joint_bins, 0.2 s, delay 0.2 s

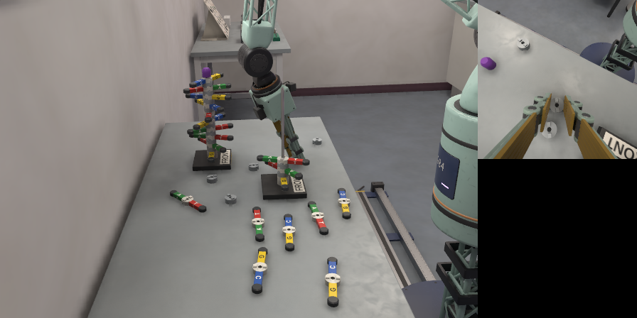R joints 17 49 124 -30 28 -10, 511 -230 35, -35 -14 -93, -37 93 0, 29. Torso joints 149. Camera 679 1141 645, 1 -91 -41, -100 1 -4

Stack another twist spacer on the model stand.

120 114 134 123 133 112 29 128
